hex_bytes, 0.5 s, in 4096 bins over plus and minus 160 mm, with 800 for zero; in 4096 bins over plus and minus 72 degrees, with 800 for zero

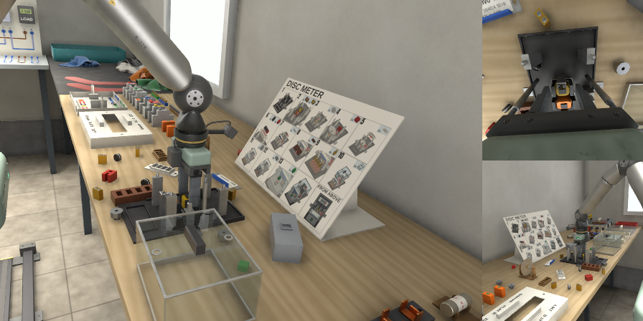R -80 370 674, 0 100 0, 49 0 -87, 51. Base. Camera 414, 4 38 92, 99 -10 0

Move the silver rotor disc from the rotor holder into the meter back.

8007F36597F980A80E8AC800800800
